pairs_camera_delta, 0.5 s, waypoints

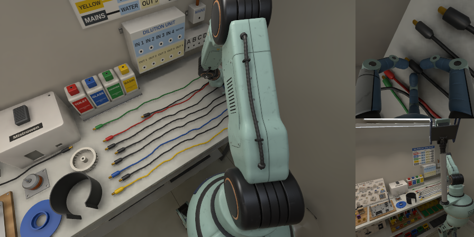R 244 -188 929, 49 11 87, -63 73 26, 25, tips 0 -21 133, 18 9 132, -19 8 132. Base. Head -32 58. Camera 695, 0 -53 -85

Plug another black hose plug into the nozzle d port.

position x=+1 y=+2 z=+4 rotation rx=+0.1 ry=+0.0 rz=-0.2 grip=-8 thumb thumb_x=+0 thumb_y=+5 thumb_z=+0 index index_x=-4 index_y=+0 index_z=+1 middle middle_x=+4 middle_y=+1 middle_z=+1 | base forward=+1 left=+0 turn_left=+0.1
